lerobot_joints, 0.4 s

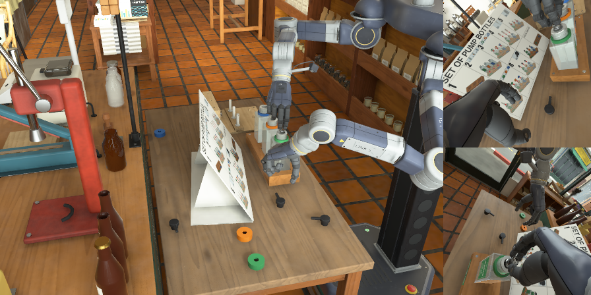R joints 32 86 -88 97 88 -53 -6, 467 13 199, 3 2 -100, 35 94 3, 11, tips 15 33 124, 24 58 125, 6 59 125, -10 43 56, -22 42 51. L joints 55 59 -68 86 75 -75 -30, 536 218 144, 0 -1 -100, -64 77 0, 57, tips 15 -11 124, 24 -83 126, 7 -83 126, -10 -40 66, -21 -39 60. Torso joints 601. Base. Camera 908 1175 861, -17 -84 -52, -98 21 -2
{"right_j1.pos": 31.8, "right_j2.pos": 86.0, "right_j3.pos": -88.4, "right_j4.pos": 97.1, "right_j5.pos": 88.4, "right_j6.pos": -53.2, "right_j7.pos": -5.8, "right_grip.pos": 11, "right_thumb_x.pos": 15.3, "right_thumb_y.pos": 32.9, "right_thumb_z.pos": 123.8, "right_index_x.pos": 23.7, "right_index_y.pos": 58.5, "right_index_z.pos": 125.2, "right_middle_x.pos": 6.5, "right_middle_y.pos": 58.9, "right_middle_z.pos": 125.4, "right_ring_x.pos": -9.9, "right_ring_y.pos": 42.9, "right_ring_z.pos": 55.8, "right_little_x.pos": -21.8, "right_little_y.pos": 41.6, "right_little_z.pos": 50.8, "left_j1.pos": 54.8, "left_j2.pos": 59.5, "left_j3.pos": -67.7, "left_j4.pos": 86.1, "left_j5.pos": 74.9, "left_j6.pos": -74.5, "left_j7.pos": -29.8, "left_grip.pos": 60, "left_thumb_x.pos": 15.0, "left_thumb_y.pos": -10.7, "left_thumb_z.pos": 124.4, "left_index_x.pos": 23.7, "left_index_y.pos": -82.9, "left_index_z.pos": 125.6, "left_middle_x.pos": 6.6, "left_middle_y.pos": -83.4, "left_middle_z.pos": 125.6, "left_ring_x.pos": -9.9, "left_ring_y.pos": -40.3, "left_ring_z.pos": 66.2, "left_little_x.pos": -21.1, "left_little_y.pos": -39.5, "left_little_z.pos": 59.9, "t1.pos": 601.3, "forward.pos": 0.0, "left.pos": 0.0, "turn_left.pos": 0.0}

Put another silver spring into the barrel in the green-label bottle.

{"right_j1.pos": 31.8, "right_j2.pos": 84.9, "right_j3.pos": -89.3, "right_j4.pos": 97.0, "right_j5.pos": 87.2, "right_j6.pos": -52.5, "right_j7.pos": -5.9, "right_grip.pos": 0, "right_thumb_x.pos": 15.4, "right_thumb_y.pos": 43.0, "right_thumb_z.pos": 120.8, "right_index_x.pos": 22.7, "right_index_y.pos": 53.6, "right_index_z.pos": 123.5, "right_middle_x.pos": 6.2, "right_middle_y.pos": 53.4, "right_middle_z.pos": 123.3, "right_ring_x.pos": -10.0, "right_ring_y.pos": 43.2, "right_ring_z.pos": 55.7, "right_little_x.pos": -21.3, "right_little_y.pos": 41.2, "right_little_z.pos": 51.1, "left_j1.pos": 54.8, "left_j2.pos": 59.5, "left_j3.pos": -67.7, "left_j4.pos": 86.1, "left_j5.pos": 74.9, "left_j6.pos": -74.5, "left_j7.pos": -29.8, "left_grip.pos": 60, "left_thumb_x.pos": 15.1, "left_thumb_y.pos": -9.9, "left_thumb_z.pos": 124.4, "left_index_x.pos": 23.6, "left_index_y.pos": -83.1, "left_index_z.pos": 125.6, "left_middle_x.pos": 6.5, "left_middle_y.pos": -83.3, "left_middle_z.pos": 125.7, "left_ring_x.pos": -9.9, "left_ring_y.pos": -40.3, "left_ring_z.pos": 65.7, "left_little_x.pos": -21.7, "left_little_y.pos": -39.6, "left_little_z.pos": 59.5, "t1.pos": 601.3, "forward.pos": -0.1, "left.pos": 0.0, "turn_left.pos": 0.0}
